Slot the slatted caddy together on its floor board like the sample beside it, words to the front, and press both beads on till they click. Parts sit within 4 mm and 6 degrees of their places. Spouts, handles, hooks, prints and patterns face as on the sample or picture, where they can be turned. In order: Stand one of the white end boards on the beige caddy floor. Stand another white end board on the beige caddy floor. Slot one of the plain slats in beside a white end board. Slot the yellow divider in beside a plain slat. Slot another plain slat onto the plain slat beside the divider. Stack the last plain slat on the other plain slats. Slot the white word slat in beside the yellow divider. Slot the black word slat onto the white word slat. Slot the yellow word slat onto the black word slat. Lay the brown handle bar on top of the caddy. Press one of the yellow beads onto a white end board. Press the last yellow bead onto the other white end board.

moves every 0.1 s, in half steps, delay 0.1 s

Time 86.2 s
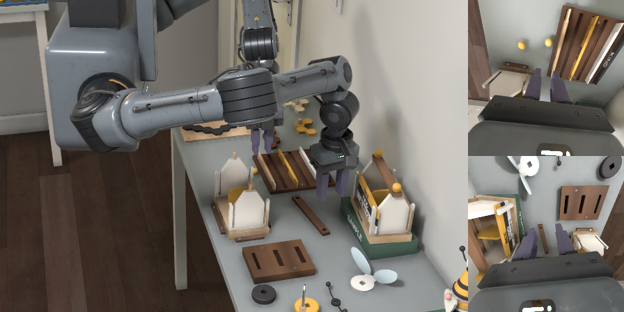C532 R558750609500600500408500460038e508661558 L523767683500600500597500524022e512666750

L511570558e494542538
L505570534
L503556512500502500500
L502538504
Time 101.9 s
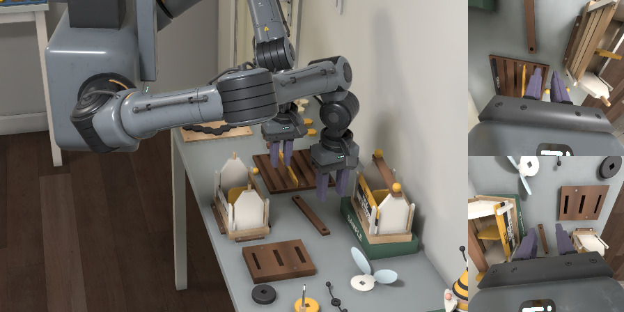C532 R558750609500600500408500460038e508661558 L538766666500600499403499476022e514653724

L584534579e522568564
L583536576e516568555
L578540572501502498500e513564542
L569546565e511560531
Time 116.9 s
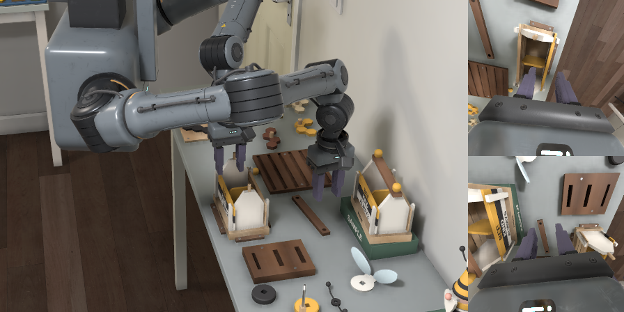C532 R557756617500600500408500460038e512664563 L502750639500600499405500470040e515654707

R491542558 L506500605500468500500
R490544560 L505506612500466500500
R491544558 L505508606502466501500e480508605
R490542556e515522546 L505510596502468501500e476508595
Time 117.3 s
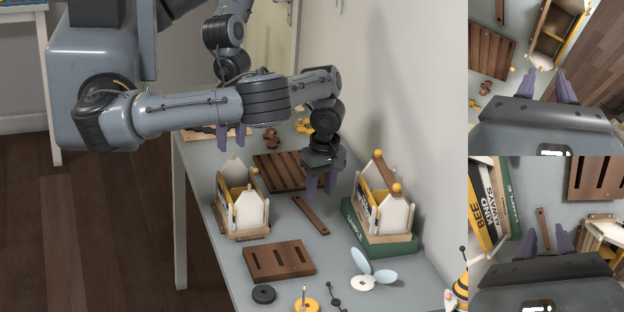C532 R554767632500600500408500460038e518672575 L503749663500600499416500446040e513655736

R492542547 L504528578502474501500
R494542538 L502558557500482500500
R495540526 L501578536500490500500
R498532516 L499582517500494500500
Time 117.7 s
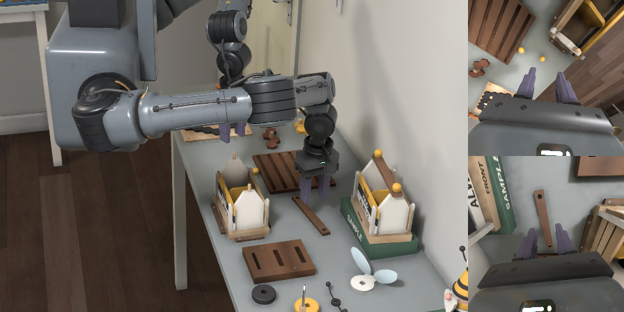C532 R553776641500600500408499460038e521677583 L503758679500600499427499432040e512664748

R500524507 L501578508
R500518503 L500574503501500498500e522546481
R499512502 L500564500e519538479
L501546498
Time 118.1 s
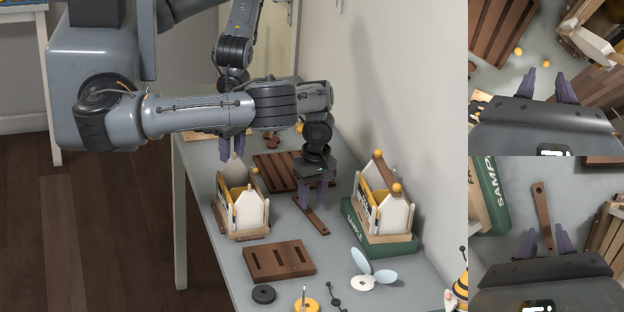C532 R553781643500600500408500460038e521680584 L503775681500600500428500431040e517675745

L500526500
L500510500
L500502500
R501500498500502500500
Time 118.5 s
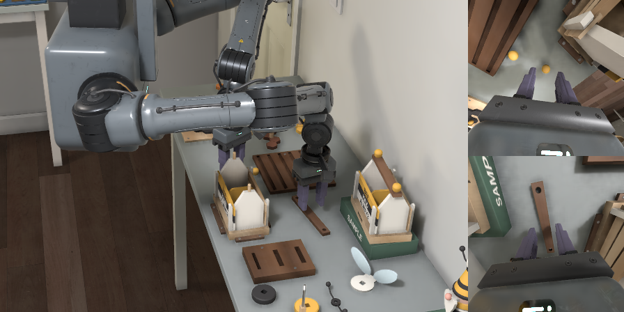C532 R552781643500600500408500460038e521680584 L503780680500600500428500431040e518677744

hold
R500500500
R500508500
R500524500
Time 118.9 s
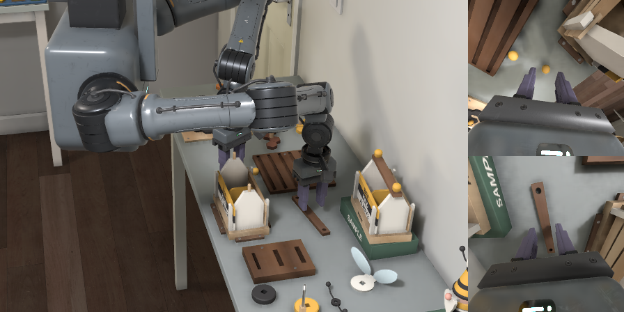C532 R553781643500600500408500461038e521680584 L503780681500600500428500431040e518677744

R500536500
R499536502
R502526501501500498462
hold
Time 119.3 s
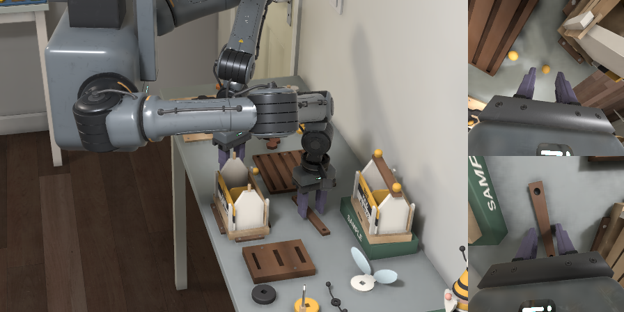C532 R552789643500600500408500461038e522685585 L503780681500600500428500431040e518677744

R500502500
hold
R500500500
hold
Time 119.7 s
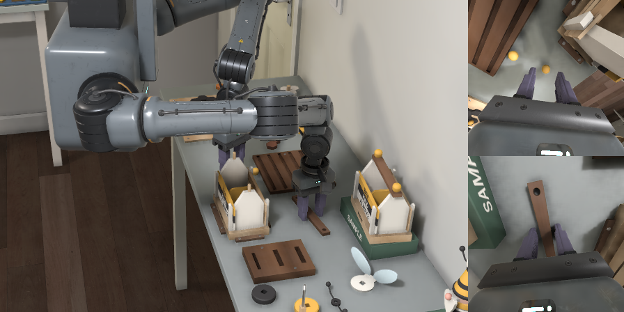C532 R553789643500600500408500461021e522685585 L503780681500600500428500431040e518677744

hold
hold
R500490500 L500490500
R500474500 L500472500
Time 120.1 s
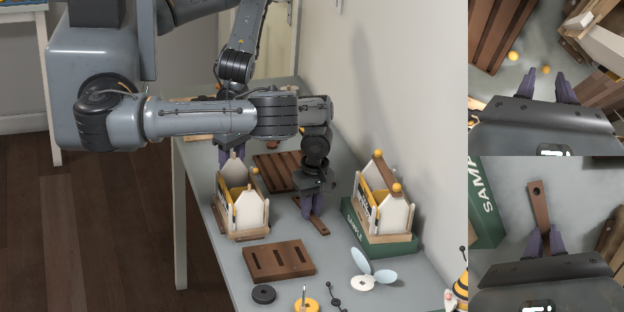C532 R553789643500600500408500461019e522685585 L503779681500600500428500431040e518677744

R497448500e495464496 L502444501
R490420500499502502500e490444490 L504418505
R474406501 L507412508
R451410498500504500500 L511428516
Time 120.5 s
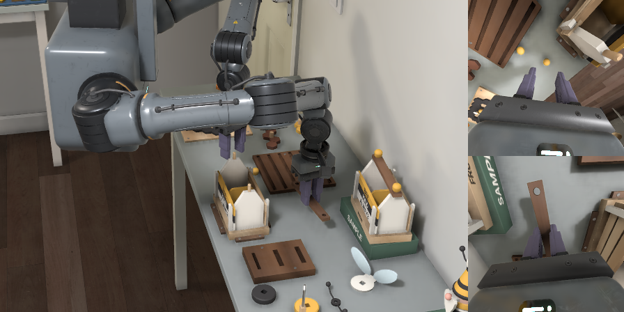C532 R550773643500600500408500462019e520675582 L504763682501600500428500431040e513666749

R427422497500508500500 L516444525
R408436498499510502500e478442473 L527450541e455466549
R398446498499510502500e476438479 L530456543e452458544
R392450496499510502500e477454477 L523468533e463466529
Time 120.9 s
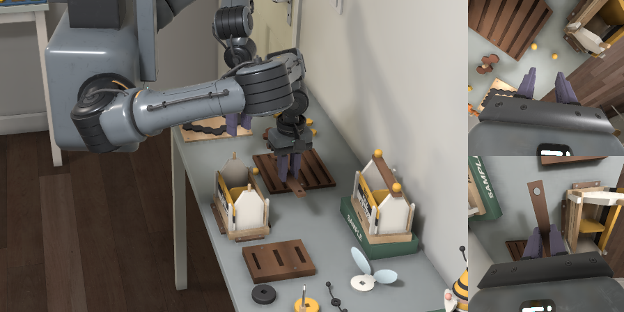C532 R531758643501600500405501468019e515663575 L509752689500600500428500431040e503658759

R398454495499510502500e478458483 L512482517e479484514
R411460498500510503500e473450492 L505494506
R430474500500508503500e480462497
R454492498 L500500500
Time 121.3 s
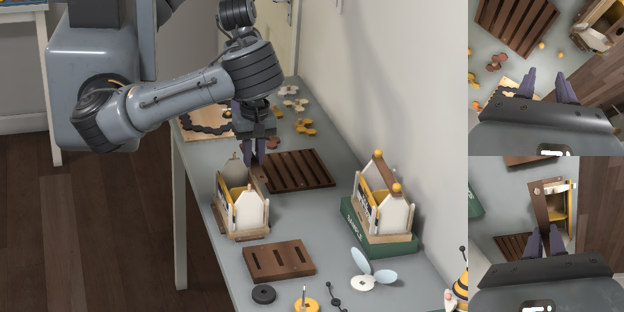C532 R512749642501600500403501475019e510653573 L511750691500600500428500431040e500656761

R476502499500502500500
R492504501500502500500
hold
hold
